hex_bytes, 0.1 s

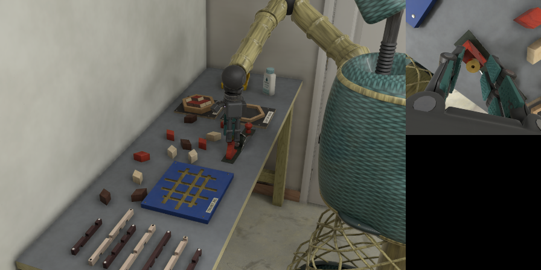R 100 852 1458, -1 100 0, -13 0 99, 38. Base. Camera 957, 0 51 86, 100 1 0

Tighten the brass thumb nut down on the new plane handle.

7FB7FD7FC8037F9619AA2800800800
